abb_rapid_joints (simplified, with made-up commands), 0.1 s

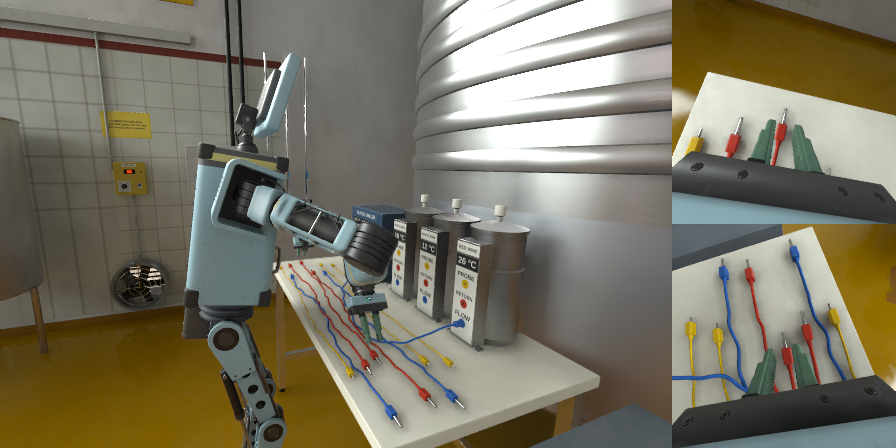R joints 79 51 -109 118 -127 101 -12, 314 -352 60, -3 -58 -82, -100 4 0, 24. L joints 93 72 -124 102 -132 76 -42, 345 570 62, 0 58 -82, 100 0 0, 24. Torso joints 512. Base. Camera -92 -1095 546, 35 92 -18, 93 -36 1
T_ROB_R: MoveAbsJ [78.6,50.9,-108.9,117.6,-126.6,101.3,-11.8], v10, fine, tool0;
T_ROB_R: g_MoveTo 24.0;
T_ROB_L: MoveAbsJ [93.1,72.5,-123.9,102.4,-131.5,75.9,-42.2], v10, fine, tool0;
T_ROB_L: g_MoveTo 24.0;
Set_torso [512.0];
Set_base [0.0,0.0,0.0];

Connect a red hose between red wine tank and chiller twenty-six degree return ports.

T_ROB_R: MoveAbsJ [78.4,50.8,-109.0,117.4,-126.8,101.1,-11.9], v10, fine, tool0;
T_ROB_L: MoveAbsJ [92.8,72.4,-123.9,102.4,-131.7,75.6,-42.1], v20, fine, tool0;
T_ROB_L: g_MoveTo 23.5;
Set_base [-0.1,0.0,0.0];
